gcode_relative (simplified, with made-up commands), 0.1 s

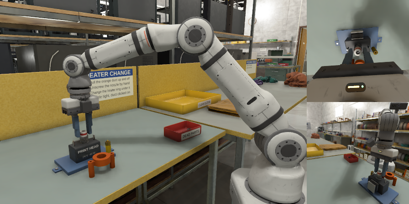R 683 -8 105, 0 0 -100, -61 -80 -1, 32. Base. Camera 353 624 358, 13 -97 -22, -99 -13 -1

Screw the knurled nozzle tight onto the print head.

G91 G1 X-1.3 Y-1.0 Z7.2
